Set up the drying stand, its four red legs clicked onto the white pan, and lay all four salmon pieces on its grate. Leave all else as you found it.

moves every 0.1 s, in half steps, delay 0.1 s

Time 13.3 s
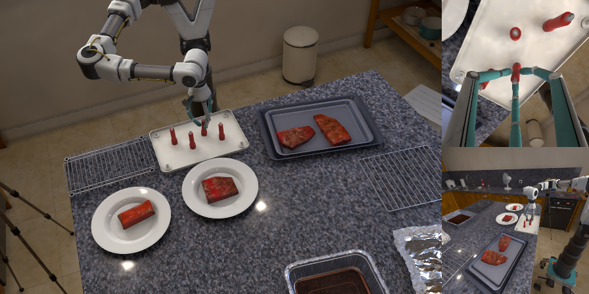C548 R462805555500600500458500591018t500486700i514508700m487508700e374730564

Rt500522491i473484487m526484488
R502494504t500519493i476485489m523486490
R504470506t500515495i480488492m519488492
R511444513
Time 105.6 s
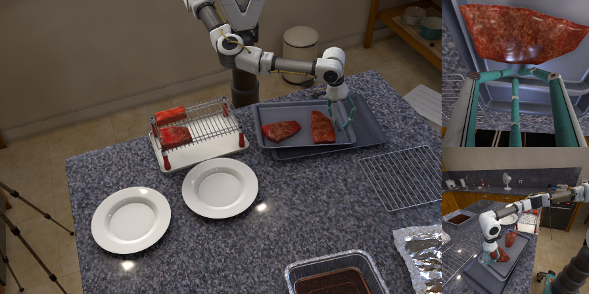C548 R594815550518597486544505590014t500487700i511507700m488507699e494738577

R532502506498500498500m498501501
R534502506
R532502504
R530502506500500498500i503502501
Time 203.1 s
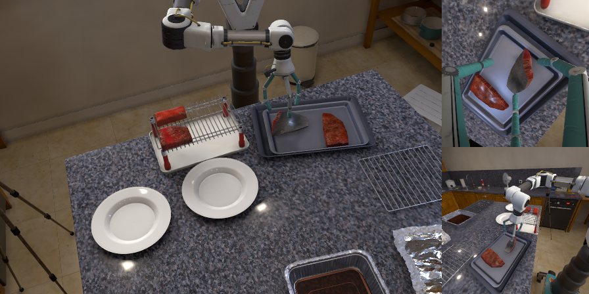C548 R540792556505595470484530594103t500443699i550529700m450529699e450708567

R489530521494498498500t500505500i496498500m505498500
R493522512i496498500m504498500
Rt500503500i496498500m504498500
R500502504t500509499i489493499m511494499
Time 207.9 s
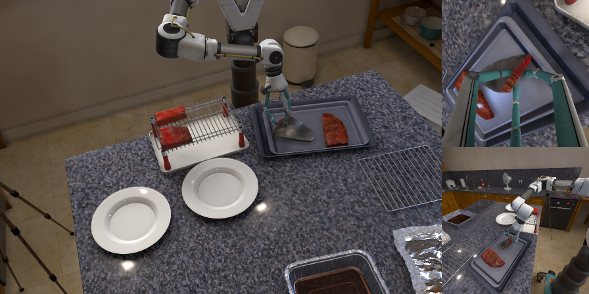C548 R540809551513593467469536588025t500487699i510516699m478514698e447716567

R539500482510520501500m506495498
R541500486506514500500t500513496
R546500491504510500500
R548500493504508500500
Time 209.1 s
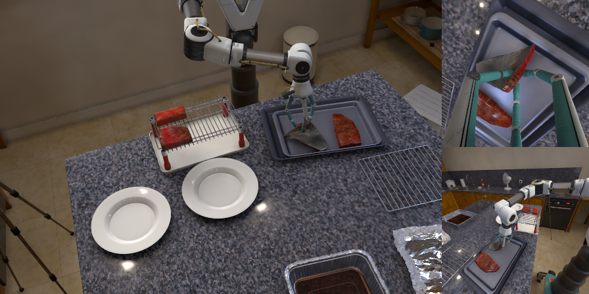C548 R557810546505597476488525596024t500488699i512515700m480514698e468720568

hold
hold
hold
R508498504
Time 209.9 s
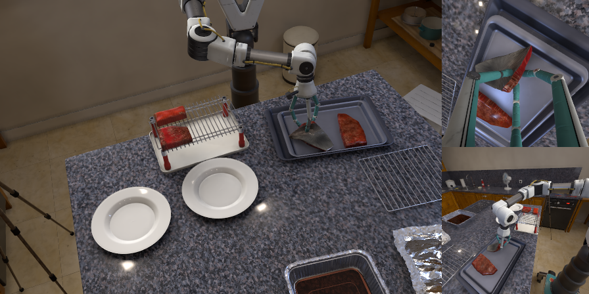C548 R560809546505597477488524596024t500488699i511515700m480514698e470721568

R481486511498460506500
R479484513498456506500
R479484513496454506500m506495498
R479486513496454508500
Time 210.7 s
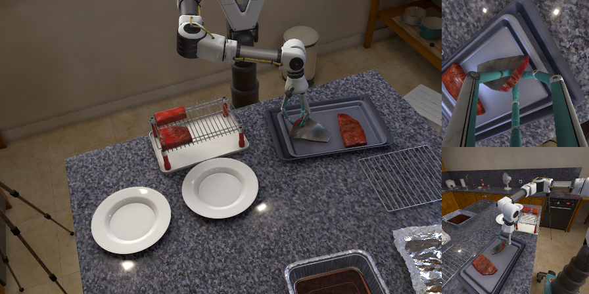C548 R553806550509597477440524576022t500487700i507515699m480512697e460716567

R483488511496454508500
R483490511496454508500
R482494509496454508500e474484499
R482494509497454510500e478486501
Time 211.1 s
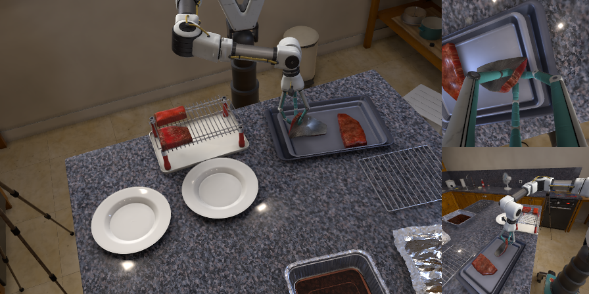C548 R550805551510597478420521556022t500487700i507515699m481512697e456714567

R482494507497454510500e478488499
R482494507495454510500i489483494
R480498507494454508500t500516495
R480492505494454508500
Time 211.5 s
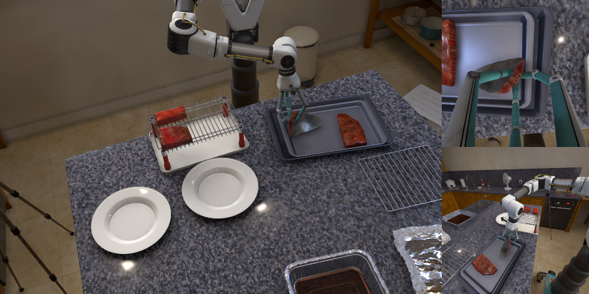C548 R547805552511597478406517530021t500487700i506514699m481512697e452712567

R480494503496454508500m505496499
R482494501496454508500
R482496499496454506500i490483494m505497499
R482496499494454506500t500517495
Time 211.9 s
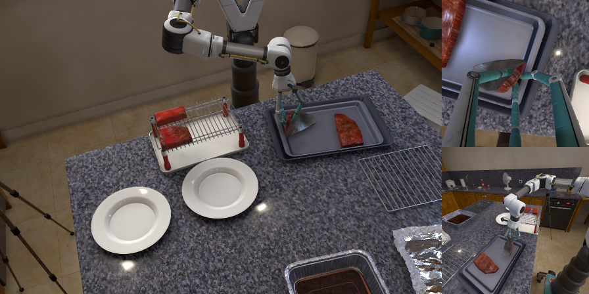C548 R544805552512597479401514506021t500486700i505514699m482511697e449711567

R480496499494454506500
R482496499494454506500i490483494
R482496497496454506500t500518494m505497499
R482496497496454506500m505497499e474492503
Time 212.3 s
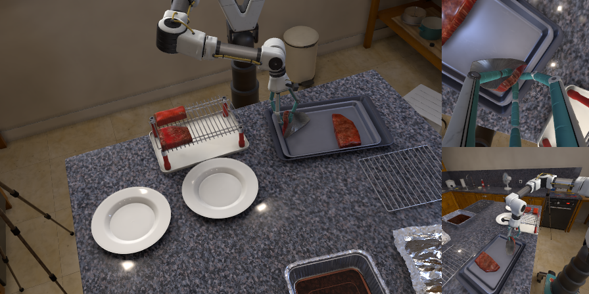C548 R540805552515597480403510478020t500486701i504514699m482510697e444711568

R482498493494454506500i491483494
R483498491494454506500
R481502491494454506500
R481502489494456506500
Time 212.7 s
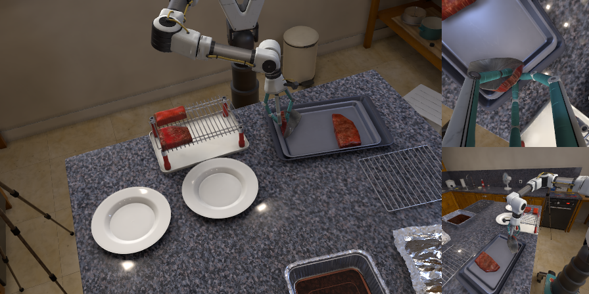C548 R537804551517597482415505448019t500486701i503514699m482510697e439710568

R479502487494456506500
R481502487492454506500m505497498
R481502485492454506500
R481504483492454506500
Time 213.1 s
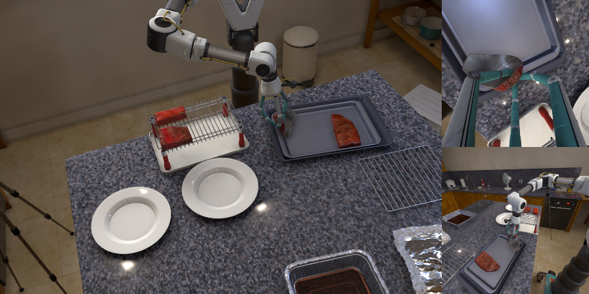C548 R535805549519597484430502429019t500486701i503513699m482510697e436711569

R479506481492454506500
R481508481494456506500
R481508481494458506500
R483506483494464504500
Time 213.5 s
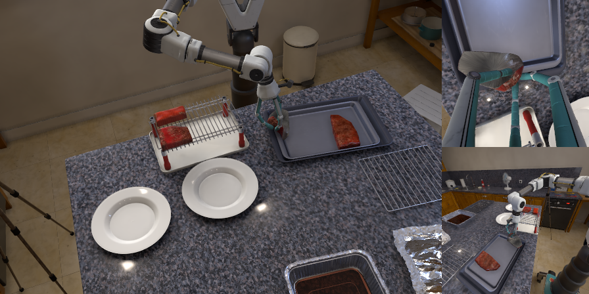C548 R532806546521597486456497410019t500486700i503513699m482510697e432712570

R485506487494472504500
R489506489496482502500
hold
hold
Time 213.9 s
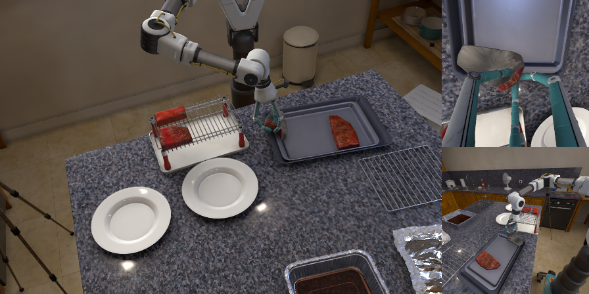C548 R530806545522597488470494405019t500486700i503513699m482510697e430713571

R498504498498500502500
hold
hold
R492504496495496510500
R486504497491490519500
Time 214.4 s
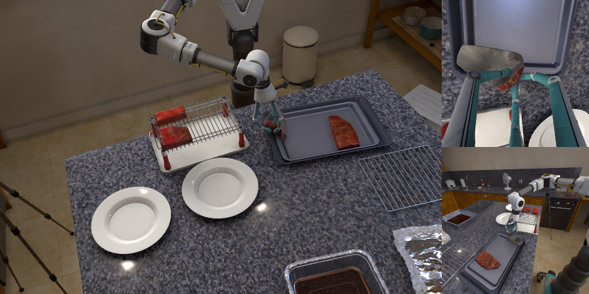C548 R530807544521597488473494404019t500486700i503513699m482510697e431713570

R482504497487484525500
R480504497488482529500
R478504495488482529500e544472492
R478504495488482529500m506496498
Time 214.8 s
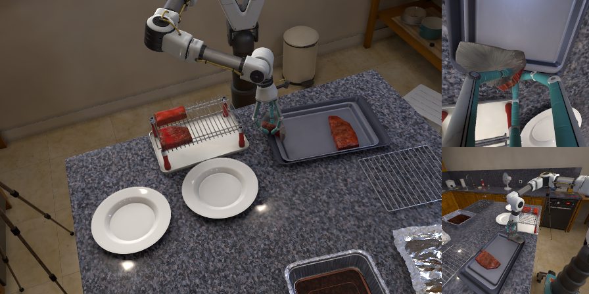C548 R527807544509598483485485402019t500487700i503514699m482511698e436709569

R480504497489484527500
R482508499491486525500
R482510499493488522500
R482512501497490520500
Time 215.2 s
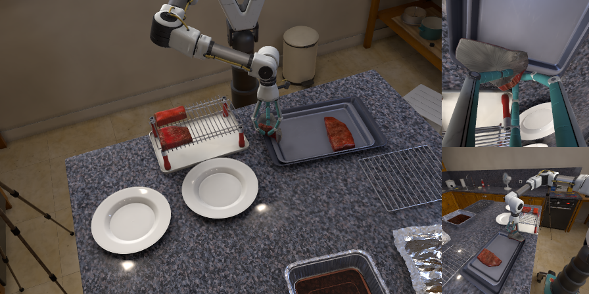C548 R524807543499598479496479402020t500488699i502515698m481512698e441706568

R482512499497490518500
R482514499499490518500
R480514499499490518500
R480516501499490520500
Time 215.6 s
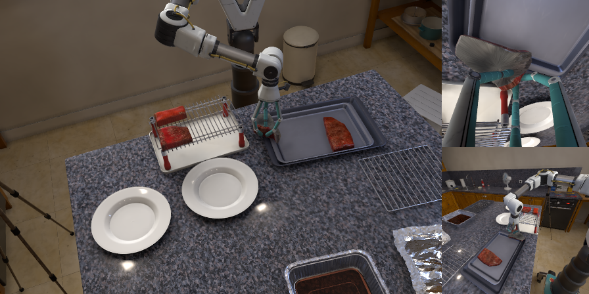C548 R521808542490597478506479402020t500490699i502516698m480512699e446705568

R480518501499490520500
R482518501497490518500
R480518499497490518500i493479495
R480520499499492516500
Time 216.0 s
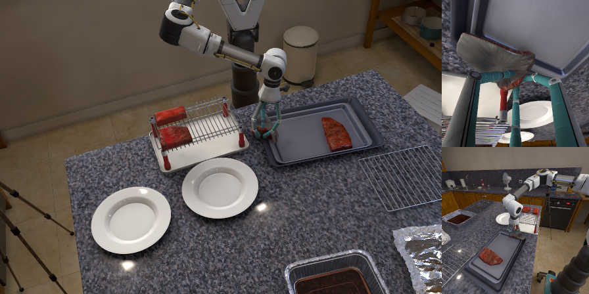C548 R519809542483596477513479403020t500492698i501518698m480514699e449704568

R482518499
hold
hold
R486514501498500504500
hold
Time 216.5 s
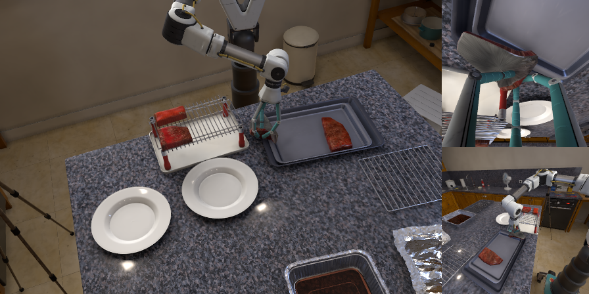C548 R518810542480595477518480404020t500493697i501519698m480514699e451704567

R488512501498504504500
R496502496494516498500
R506490494492530494500
R514480491487538491500
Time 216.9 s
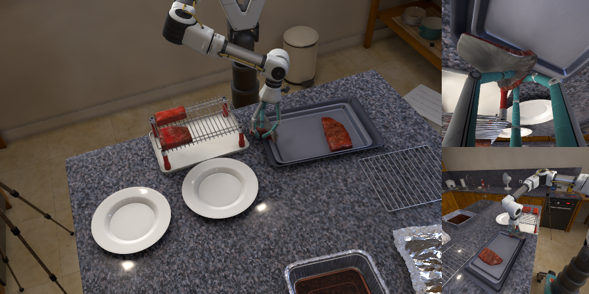C548 R519809542480595477510478403021t500492698i501517699m480514699e452704567

R518476491487542489500
R520476493487544487500
R520476493487544487500
R520480493485544487500
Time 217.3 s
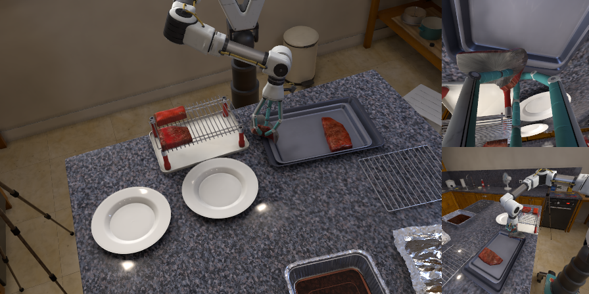C548 R521805541481595476488473404019t500487700i504513699m483514698e453703567

R520482495485544487500
R520484497487544485500
R520486497487544485500
R520488497487544485500
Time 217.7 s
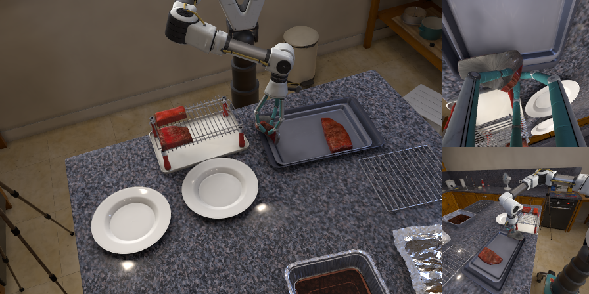C548 R525803540483595474459470414018t500486700i505512700m485513697e454703567

R520488497487544485500
R520490497489546485500t500519494
R522492497489546485500
R522494497489544485500i489484493e512502499
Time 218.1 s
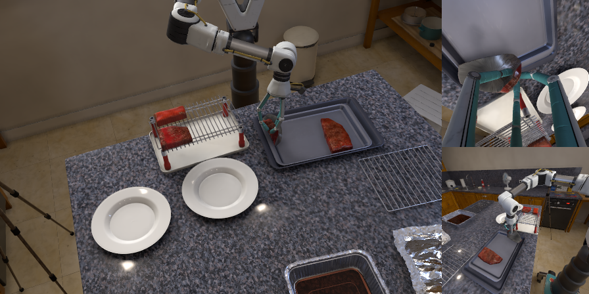C548 R528802539484595474438470428017t500486700i504512700m485512697e455703567

R522494499489542485500m503495499e510502499
R522496501489542483500e508504500
R522498501491542482500e508506500
R522500501491542482500
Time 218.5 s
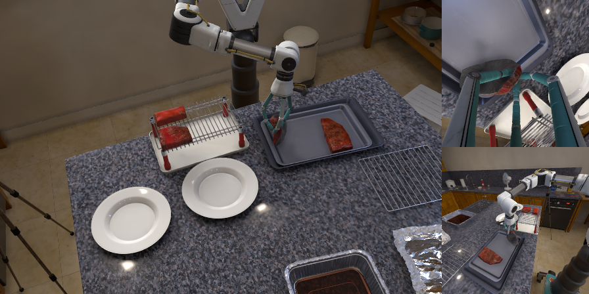C548 R532802539487595472417474451016t500487700i503513699m486511696e458704567

R524500501493542482500
R524502501491542482500
R524500501491542482500i491483494m501496500
R524500503491542482500t500517495i492483495
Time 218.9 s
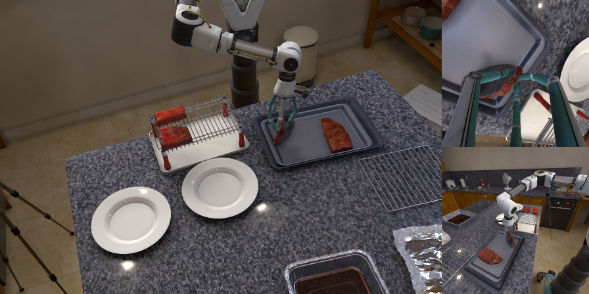C548 R535802538489595471406481473016t500488700i502513699m487511696e459705567

R526500503493540482500t500516495i493484495m500496500
R524502503493536484500t500515496i494484496m499497501
R518502501495532486500t500514496i497486497m496498502
R512500503t500512497i498487498m495499502
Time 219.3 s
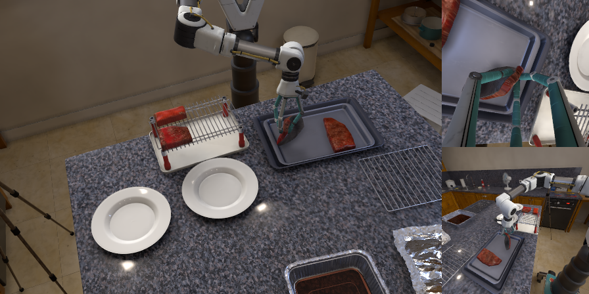C548 R539803538491595469401490497016t500488701i502514699m486512696e461707567

R508498504498510496500i499487498m494499502
Rt500511497i499487498m494499501
Ri500487498m495500501
Rt500510497m496500501
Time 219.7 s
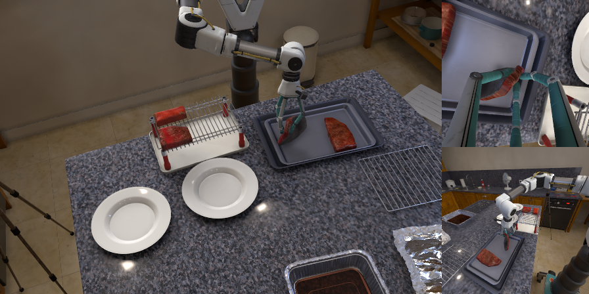C548 R540803538492595469400493504020t500488702i504515700m481513698e462708567

R502500502500500498500i500487498
R500500506497506490500t500505498i503489499m498499501
R499502512497516482500t500496498i510493499m500498501
R497502516495524476500t500491498i513496499m501497501
R497502520494528472500t500492498i511497499
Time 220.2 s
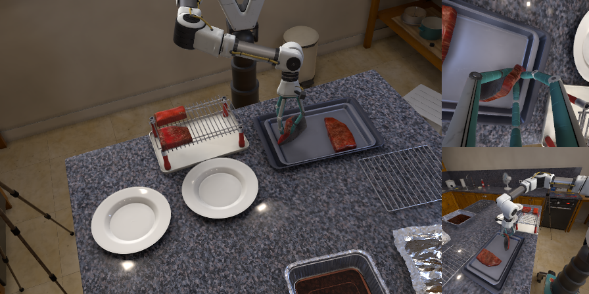C548 R540804538496595468400499509026t500483701i511514700m479513699e457708567

R501502520496532470500t500494498i508497499
R505504520498534470500t500498499i505497499
R507506518500536470500
R511504519500536470500t500501501i499497499
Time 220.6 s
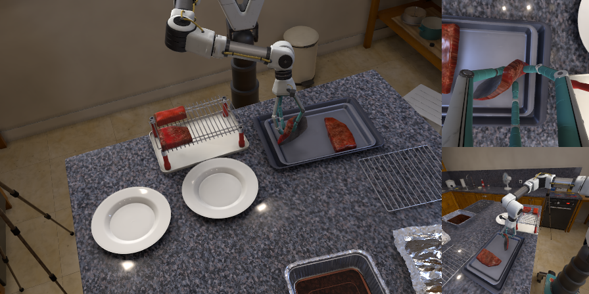C548 R541804541505594466405515526035t500476699i523512700m480511700e452710567

R511504519502538470500i496497499
R513506521502538472500i493497499
R515508521504536470500i491497499e478522503
R519510525504534470500i489497499e478526503
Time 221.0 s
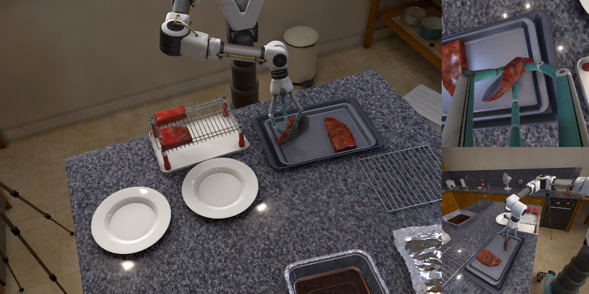C548 R542805543514592464417531547037t500477700i528512700m481512700e447714567

R519514525506532472500i488498499e476530503
R521514525509530473500i487498499
R521512521507524478500i485498498
R519510517505516482500i485497498
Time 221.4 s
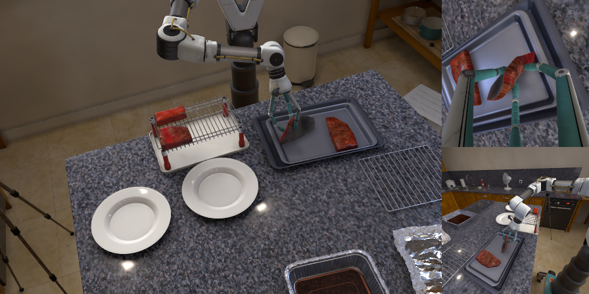C548 R546807547523590463437543565036t500477700i524512700m480511700e444720568

R513504511503508490500i488496498
R506500508502504496500t500502499i493495498
hold
Rt500505499i496494499m503498499
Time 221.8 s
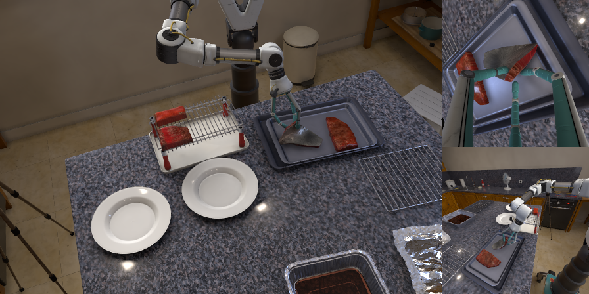C548 R548808549527589463444546569029t500476700i513511699m480511700e443722568

Ri498495501m505497500
Rt500505500
Rt500505500i497494500m504498500
Rt500506500i495493499m505497500
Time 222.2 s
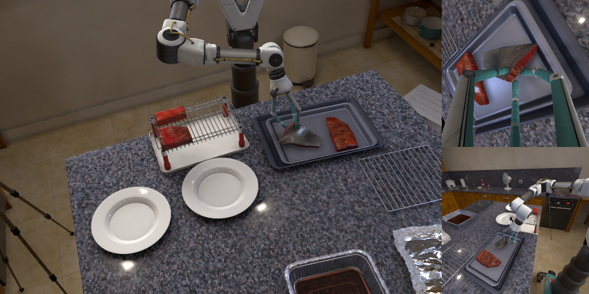C548 R548808549527589463444546569024t500479700i513511701m485508700e443722568

Rt500507499m505497500
Rt500502499i499495499m505497500
Rm506496499
Rm507496499
Rm507496499
Rt500503499m507496499
Rm507495499
Rt500506498i494495497m506495497
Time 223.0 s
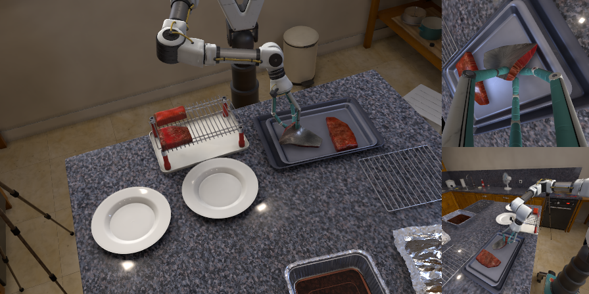C548 R548808549527589463444545569020t500477700i513509701m491506701e443722568

Rt500511497i488491495m511492494
Rt500515496i483489493m516489492
Rt500515496i485489494m516489493
hold
Rm514490494
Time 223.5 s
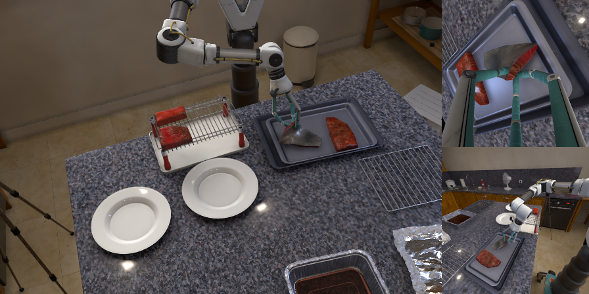C548 R548808549527589463444546569010t500480700i503506697m495505699e443722568

Rt500514496
hold
hold
Ri492492496
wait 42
R506494506502500502500
R510490505504502504500
R514484501508504506500
R514478493513506509500
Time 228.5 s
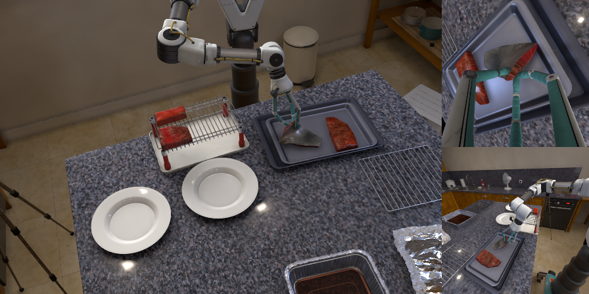C548 R548808549526590464444544570009t500481699i503506697m495505699e444721568

R507470482517508511500
R502466470521508513500
R500466462523510515500
R498468456523510515500
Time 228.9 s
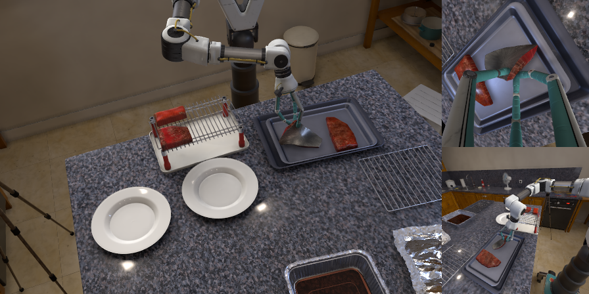C548 R548803546517595474445532577008t500481699i503506697m496505699e449718567

R497474452525512515500
R495480450525514515500
R493484448523518513500
R491490448521520513500
